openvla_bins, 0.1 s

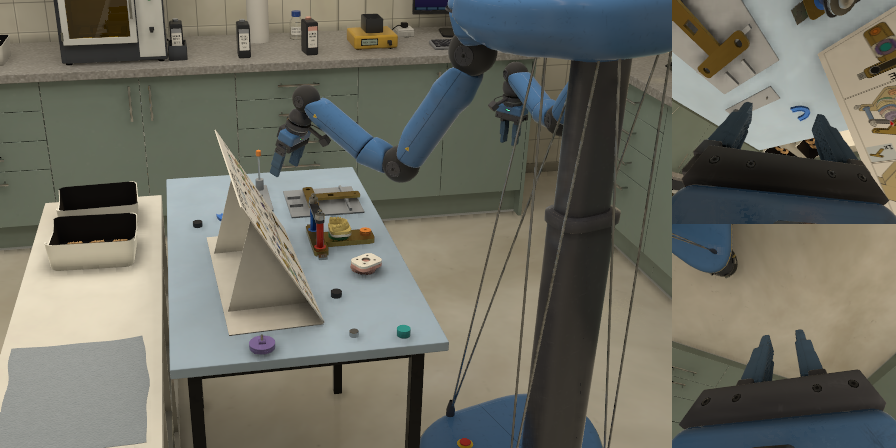R 572 -277 2857, 0 91 42, -71 -30 64, 33. L -145 -165 2458, -29 77 56, -52 36 -77, 85. Base. Camera 1065, 0 -91 -42

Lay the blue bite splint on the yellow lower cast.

128 128 128 128 128 128 89 128 128 128 128 128 128 230 140 133 128
